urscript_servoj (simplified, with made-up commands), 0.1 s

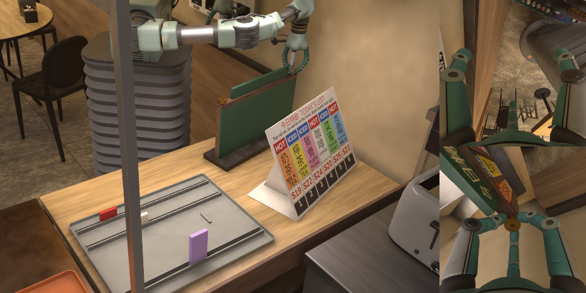R joints 95 1 -83 54 -132 121 115, 598 11 253, 0 0 -100, 23 97 0, 24, tips 0 -20 145, 18 6 145, -16 13 146. L joints -24 130 34 142 -85 75 -45, 299 263 288, 0 0 -100, 0 -100 0, 142, tips 0 82 147, 71 -41 147, -71 -41 147. Torso joints 455. Base. Camera 457 -1698 974, -6 84 -54, 99 10 5
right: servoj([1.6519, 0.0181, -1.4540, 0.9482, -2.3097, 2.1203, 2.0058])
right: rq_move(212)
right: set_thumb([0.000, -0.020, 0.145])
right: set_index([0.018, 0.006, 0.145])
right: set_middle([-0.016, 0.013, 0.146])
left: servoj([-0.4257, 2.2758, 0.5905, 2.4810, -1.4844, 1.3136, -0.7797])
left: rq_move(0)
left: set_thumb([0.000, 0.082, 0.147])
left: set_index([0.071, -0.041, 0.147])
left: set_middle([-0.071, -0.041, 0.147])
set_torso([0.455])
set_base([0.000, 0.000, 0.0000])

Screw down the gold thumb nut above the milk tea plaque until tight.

right: servoj([1.6734, 0.0227, -1.5022, 0.9542, -2.2410, 2.0798, 1.6480])
right: rq_move(205)
right: set_thumb([0.000, -0.023, 0.145])
right: set_index([0.020, 0.008, 0.145])
right: set_middle([-0.019, 0.014, 0.146])
